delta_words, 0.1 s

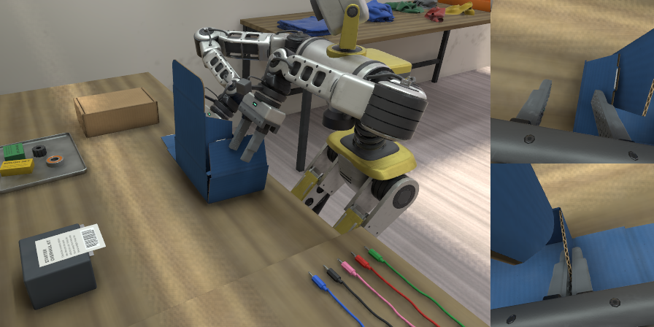R -148 565 1040, -65 68 -34, -46 1 89, 2. L -4 449 815, -45 86 -24, -44 2 90, 53. Base. Camera 607, 1 51 86, 100 -1 0

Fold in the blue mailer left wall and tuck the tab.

R left 4 down 7 tipleft 2 close 2 L left 1 away 1 tipaway 0 open 1 B500500500
